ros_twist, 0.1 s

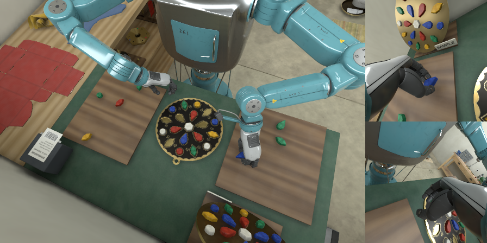R 377 -47 59, 0 0 -100, -52 86 0, 32, tips 15 23 124, 21 70 125, 4 70 125. L 512 323 57, 0 0 -100, -79 -61 0, 19, tips 15 -29 124, 21 -63 126, 4 -64 125. Base. Camera 720 236 732, -34 -22 -92, -39 92 -7

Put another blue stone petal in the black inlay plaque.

right_twist: {linear: {x: -0.010, y: -0.155, z: -0.001}, angular: {x: 0.00, y: 0.04, z: -0.10}}
right_gripper: {position: 0.033}
right_thumb: {thumb_x: 0.000, thumb_y: 0.000, thumb_z: 0.000}
right_index: {index_x: 0.000, index_y: 0.000, index_z: 0.000}
right_middle: {middle_x: 0.000, middle_y: 0.000, middle_z: 0.000}
left_twist: {linear: {x: -0.094, y: -0.227, z: 0.005}, angular: {x: 0.03, y: -0.05, z: -0.07}}
left_gripper: {position: 0.004}
left_thumb: {thumb_x: 0.009, thumb_y: -0.021, thumb_z: 0.000}
left_index: {index_x: 0.000, index_y: 0.000, index_z: 0.000}
left_middle: {middle_x: 0.000, middle_y: 0.000, middle_z: 0.000}
cmd_vel: {linear: {x: 0.000, y: 0.000}, angular: {z: 0.00}}
